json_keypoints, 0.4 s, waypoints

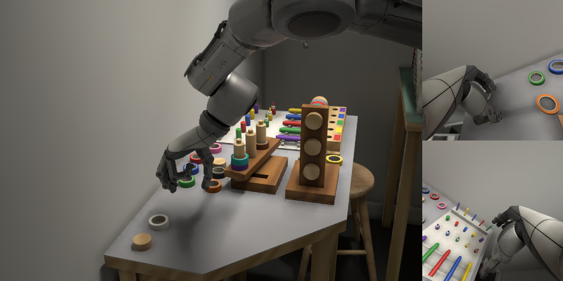R 547 -293 245, 0 0 -100, 100 0 0, 104, tips 9 -10 133, 25 112 135, 7 113 135, -11 113 131. L 654 273 68, -1 0 -100, -96 -30 1, 53, tips 13 -16 134, 26 -85 136, 7 -86 136, -11 -43 71. Base. Camera 317 1044 558, 31 -85 -42, -95 -32 -5
{"right": {"points": [546.9, -292.9, 365.1, 484.8, -292.8, 245.2, 608.5, -292.8, 244.9], "thumb": [8.8, -10.0, 133.1], "index": [24.9, 112.2, 134.9], "middle": [6.5, 112.7, 135.3], "ring": [-11.4, 113.1, 131.4]}, "left": {"points": [655.2, 273.0, 188.2, 619.5, 261.9, 68.5, 689.3, 283.4, 67.9], "thumb": [12.9, -15.9, 133.8], "index": [25.9, -84.8, 135.6], "middle": [7.1, -85.6, 135.5], "ring": [-10.7, -43.3, 71.4]}, "base": [0.0, 0.0, 0.000]}

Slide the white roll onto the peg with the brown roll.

{"right": {"points": [546.6, -292.8, 365.2, 484.5, -292.6, 245.4, 608.2, -292.5, 245.1]}, "left": {"points": [702.3, 338.9, 154.4, 669.3, 323.4, 34.4, 735.3, 354.3, 34.4], "thumb": [12.9, -15.7, 133.8], "index": [25.9, -84.9, 135.6], "ring": [-10.7, -43.5, 71.1]}, "base": [0.1, 0.0, 0.000]}
